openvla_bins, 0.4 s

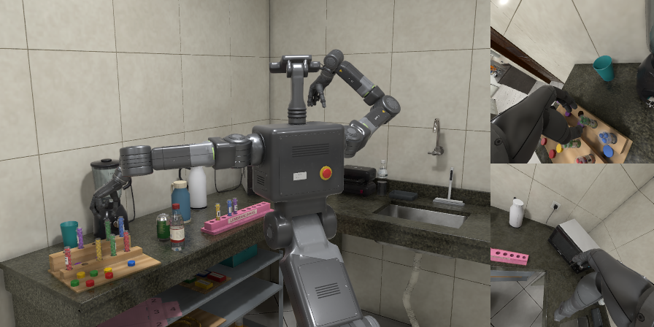R 323 -267 2050, 2 98 19, -40 -17 90, 96, tips 15 -12 123, 21 106 124, 4 106 125, -13 107 122, -28 104 102. L -526 189 1718, 2 98 19, 97 -7 25, 34, tips 15 -23 125, 24 -71 126, 7 -71 125, -10 -40 66, -22 -39 60. Base. Camera 681, -1 -98 -19

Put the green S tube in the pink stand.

128 128 128 128 128 128 255 128 128 128 128 128 128 128 128 128 128 128 128 128 128 128 129 129 129 128 128 128 89 128 128 128 128 128 128 128 128 128 128 128 128 128 128 128 128 128 128
